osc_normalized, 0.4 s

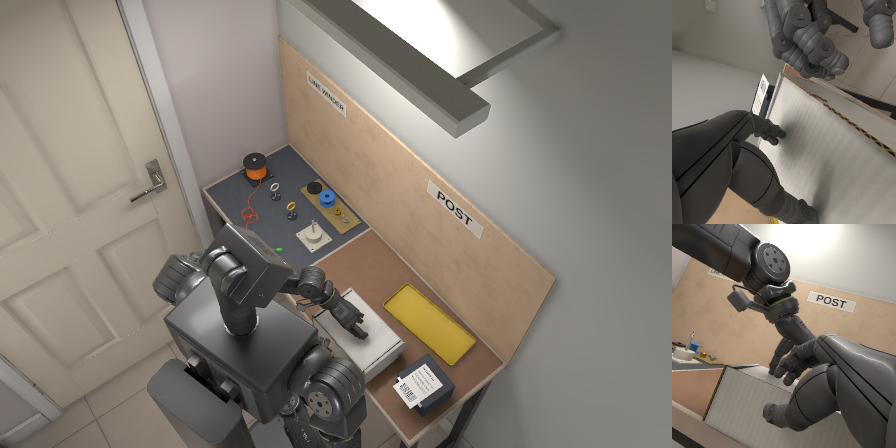R 271 -5 93, 72 34 -60, 67 -16 72, 29, tips 12 19 104, 20 60 105, 5 60 105, -9 34 55, -18 33 50. L 386 -43 95, 44 -18 -88, 34 94 -3, 80, tips 13 6 104, 20 -86 105, 5 -87 106, -9 -33 55, -18 -33 50. Base. Camera -267 -473 1644, 47 35 -81, 59 -81 -1

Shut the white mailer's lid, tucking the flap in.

[-0.012, -0.462, 0.019, -0.161, -0.050, -0.270, 0.52, 0.003, 0.047, -0.001, -0.003, -0.030, 0.000, 0.000, -0.032, -0.001, 0.000, -0.007, 0.002, 0.000, 0.000, 0.000, 0.122, 0.092, 0.313, -0.026, 0.034, 0.099, -0.36, -0.027, -0.084, 0.004, -0.012, 0.047, -0.011, 0.000, 0.072, 0.000, 0.000, 0.000, 0.000, 0.000, 0.000, 0.000, 0.000, 0.000, 0.000]
